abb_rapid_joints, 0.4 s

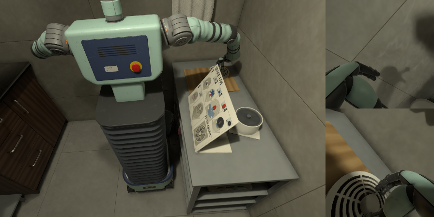R joints 38 73 -94 46 9 32 74, 396 -627 56, 0 1 -100, 100 9 0, 46, tips 12 10 104, 20 68 105, 5 69 105. L joints 43 57 -47 133 69 -109 107, 414 177 270, 0 0 -100, -100 0 0, 81, tips 13 10 103, 18 -89 104, 3 -89 105. Torso joints 318. Base. Camera -646 -131 817, 67 -2 -74, -9 -100 -4
T_ROB_R: MoveAbsJ [37.6,73.0,-93.7,45.9,8.9,31.6,74.3], vmax, fine, tool0;
T_ROB_R: g_MoveTo 45.9;
T_ROB_R: Set_thumb [12.5,10.2,104.5];
T_ROB_R: Set_index [20.2,68.1,105.1];
T_ROB_R: Set_middle [5.0,69.2,104.9];
T_ROB_L: MoveAbsJ [42.7,56.8,-46.9,132.6,69.3,-109.3,106.6], vmax, fine, tool0;
T_ROB_L: g_MoveTo 80.6;
T_ROB_L: Set_thumb [12.7,10.3,103.3];
T_ROB_L: Set_index [17.8,-89.0,104.3];
T_ROB_L: Set_middle [3.5,-89.5,105.3];
Set_torso [318.4];
Set_base [0.0,0.0,0.0];

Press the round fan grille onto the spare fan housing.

T_ROB_R: MoveAbsJ [36.8,70.8,-93.3,42.9,9.0,32.5,73.5], vmax, fine, tool0;
T_ROB_R: g_MoveTo 32.0;
T_ROB_R: Set_thumb [12.8,16.8,104.4];
T_ROB_R: Set_index [19.9,60.3,105.1];
T_ROB_R: Set_middle [5.0,62.2,105.1];
